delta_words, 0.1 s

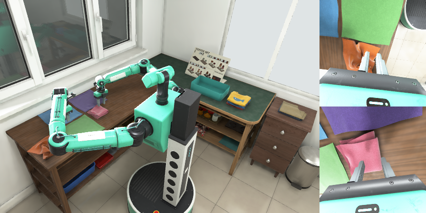R -425 1130 1530, -6 100 -6, 62 8 78, 44. L -571 1011 1182, 0 100 1, 79 1 -62, 18. Base. Camera 1963, 3 60 80, 100 -5 0

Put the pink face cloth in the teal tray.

R right 9 down 21 away 10 tipnear 2 tipleft 2 L right 0 B500500500
